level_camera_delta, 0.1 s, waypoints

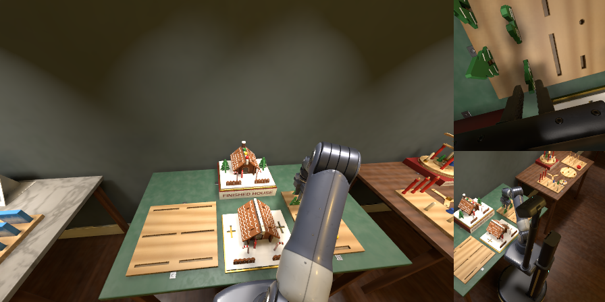R 394 685 530, 0 100 0, 9 0 -100, 22. Base. Camera 782, 0 59 81, 100 0 0

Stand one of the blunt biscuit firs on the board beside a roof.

R500511500 B500500500
